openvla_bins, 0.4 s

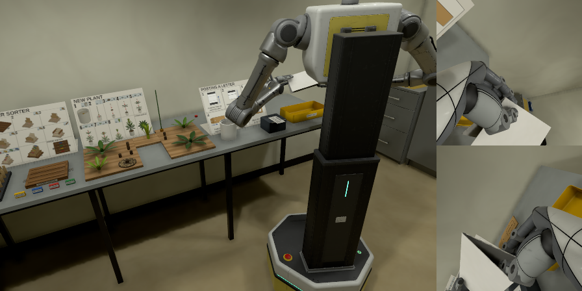R 602 -388 1708, -100 6 -4, -5 -9 99, 0, tips 16 33 132, 24 47 133, 6 46 131, -11 52 131. L 428 -401 1675, 96 -27 12, 16 14 -98, 3, tips 18 -45 131, 24 -64 133, 7 -64 133, -11 -66 132. Base. Camera 1530, -5 -88 -47

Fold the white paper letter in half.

128 128 128 128 128 128 1 129 135 124 127 124 126 128 127 126 128 128 128 128 129 128 128 128 128 0 129 116 122 127 135 126 128 132 126 128 128 128 128 128 128
